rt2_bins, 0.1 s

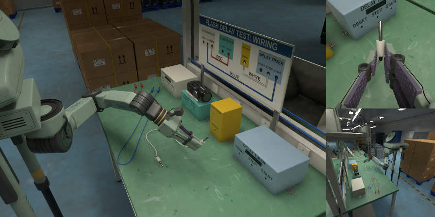R 696 -136 121, 61 -51 -60, -67 -74 -4, 13. Base. Camera 347 -756 720, 30 79 -53, 92 -39 -7

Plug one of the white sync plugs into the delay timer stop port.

0 131 122 128 124 132 137 255 128 128 128
